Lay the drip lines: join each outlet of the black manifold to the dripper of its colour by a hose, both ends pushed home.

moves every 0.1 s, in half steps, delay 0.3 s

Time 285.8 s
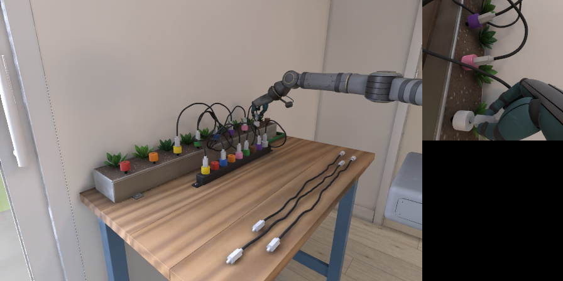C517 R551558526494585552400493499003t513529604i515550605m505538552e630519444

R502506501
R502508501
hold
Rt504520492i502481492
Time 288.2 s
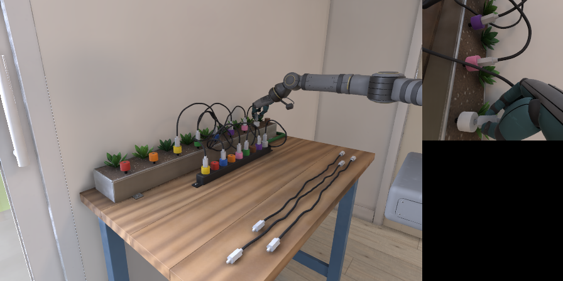C517 R552559525493585552400492499000t509532603i513551606m505538552e632520445

R511518506
R511520506
R511522506
R511522506
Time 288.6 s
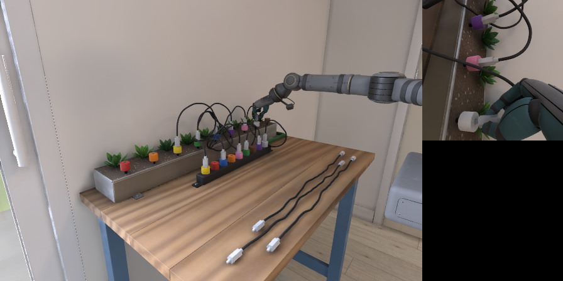C517 R552560525493585552400492499000t508533603i513552606m505538552e633520445

Rt510529484i508465479
hold
hold
hold
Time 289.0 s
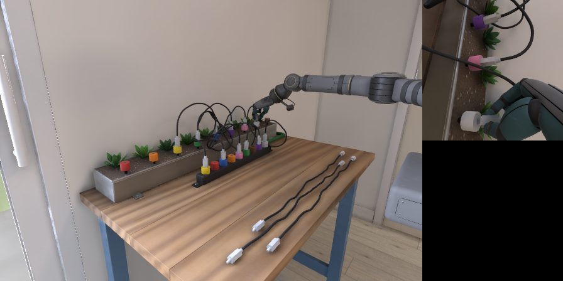C517 R552561525492585552400492499000t506534602i513552606m505538552e633520445

hold
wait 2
Rt513528484
hold
hold
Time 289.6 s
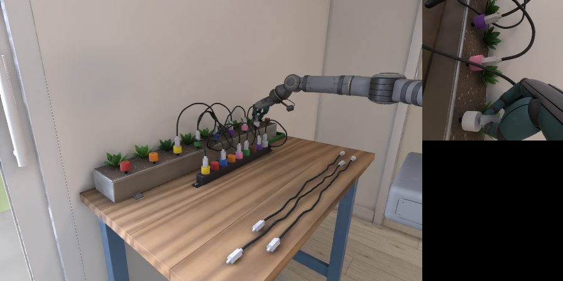C517 R552561525492585552400492499000t506534602i513552606m505538552e633521445

hold
hold
hold
hold
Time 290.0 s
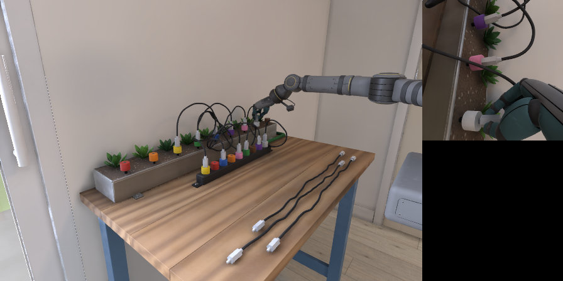C517 R552561525492585552400492499000t507534602i513553606m505538552e633521445

R506506502
R503502499t510522490i505472487
R503500499t504508497i502490497
R502502501t500499500i500501500
Rt500499500i499501500
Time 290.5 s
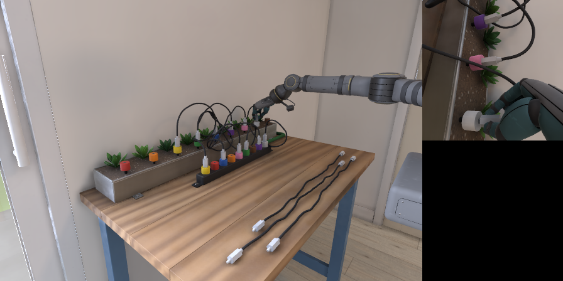C517 R552561525493585552400492499000t507534602i513552606m505538552e633521445

Rt500498500i499501500
Rt501498500i500501500
Rt501493500i500503499m500500501
Rt504492501m500499505
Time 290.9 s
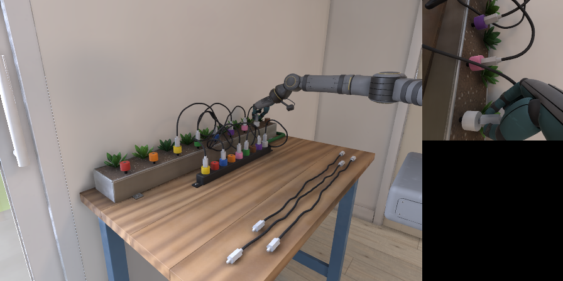C517 R552561525493585552400493499002t506532603i513556606m505538552e633520445

Rt505493502
Ri500500499m500500505
R500496500i500497500m500501503
R497486501m500500502
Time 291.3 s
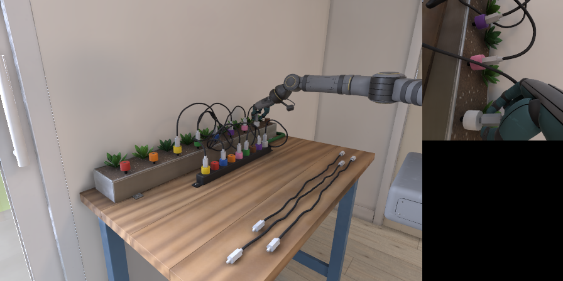C517 R552561525494585552400493499009t509526603i513558606m505537555e633520445

R497474503501500498500t501500500m500500502
R494466504m500500502
R494462506m500500502
R494472504m500500502
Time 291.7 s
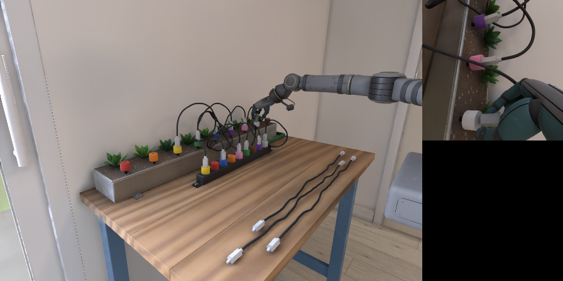C517 R552560525494585552400493499011t512523605i513557606m505537559e633519445

Ri500498499m500500502
Rm500499503
Ri500499500
hold
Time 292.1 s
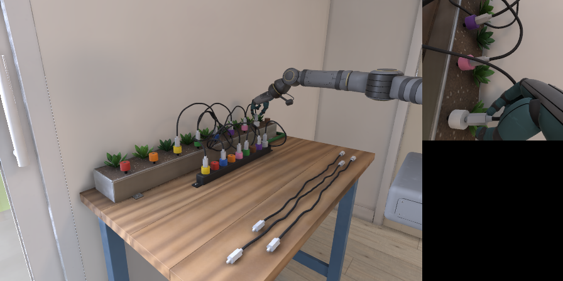C517 R551555526494585552400494499011t512524604i513556606m505537561e630518444

hold
R496496499
R492496499t500502500i500497500
Rt500505500i500495500m500501499
R494498500i500494500
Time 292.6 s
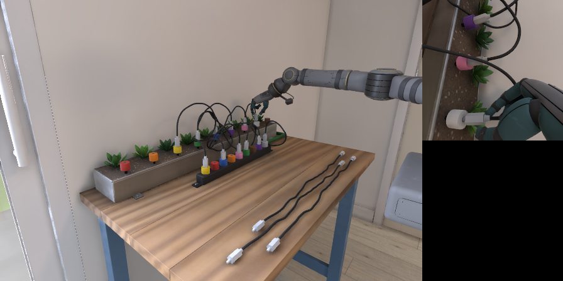C517 R551555526494585552400494499010t512524604i513555605m505536563e630517444

Rt500505500i500494500
Rt500504500i500499500
Rt500504500
Rt501502499i501494498
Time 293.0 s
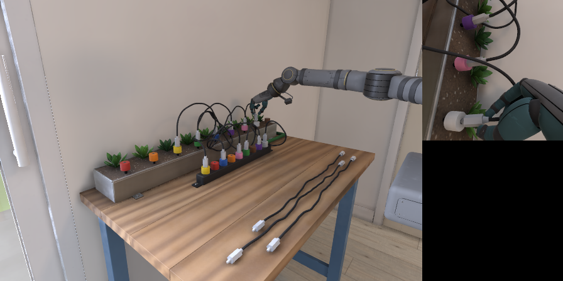C517 R550555526494585552400494499004t512528604i513552606m505537562e628517444

Rt501508497i502487496m500500499
Rt502513495i503482494m500500497
Rt502515495i503482494
Ri503484494m500500497
